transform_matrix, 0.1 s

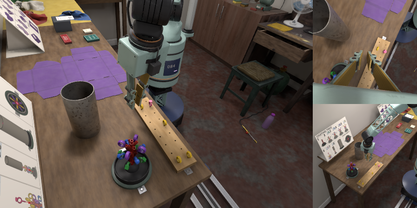R 572 -485 132, -16 -5 -99, -24 97 -1, 18. Base. Camera 1030 -699 579, -61 42 -67, 49 87 8
matrix: -0.957 -0.241 -0.162 0.572 -0.236 0.970 -0.051 -0.485 0.169 -0.011 -0.986 0.132; gripper: 0.018
base: 0.000 0.000 0.000

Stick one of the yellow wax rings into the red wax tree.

matrix: -0.949 -0.139 -0.284 0.552 -0.133 0.990 -0.041 -0.461 0.287 -0.001 -0.958 0.119
